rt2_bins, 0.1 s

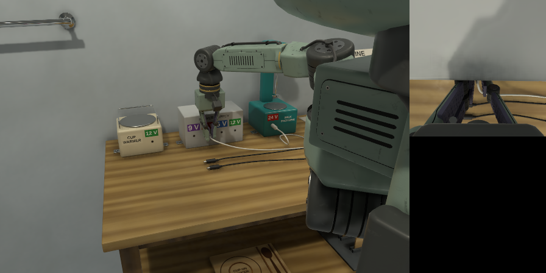R 842 -181 57, 9 -3 -100, -29 -96 0, 11. Base. Camera 32 341 458, 78 -48 -39, -54 -84 -3

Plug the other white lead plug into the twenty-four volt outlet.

0 129 128 128 128 128 128 192 128 128 128
